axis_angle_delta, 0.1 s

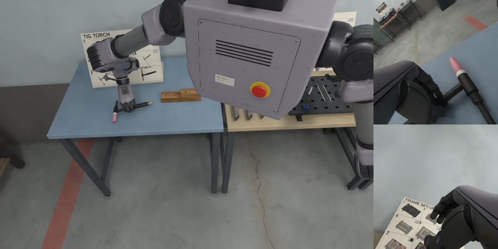R 501 -231 1082, 58 58 -57, 62 13 77, 31, tips 15 24 124, 22 69 126, 5 70 125, -11 40 66, -27 38 59. L 72 624 883, 5 5 -100, 78 62 7, 14, tips 15 -31 124, 22 -61 126, 5 -60 125, -12 -59 122, -30 -55 109. Base. Camera -523 -120 1803, 53 34 -78, 47 -88 -7

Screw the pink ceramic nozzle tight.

right position: 0.0 0.0 0.0; gripper: 3.1; thumb: -0.1 -0.1 0.0; index: 0.0 0.0 0.0; ring: 0.0 0.1 -0.1; little: 0.0 0.0 0.0
left position: 0.0 0.0 -0.1; rotation: 0.59 0.81 0.04 0.1; gripper: 0.0; thumb: 0.5 -3.8 -1.8; index: -0.2 2.3 -1.0; middle: 0.0 1.2 -0.6; ring: -0.1 0.3 -0.1; little: 0.0 0.0 0.0
base: 0.0 0.0 0.0
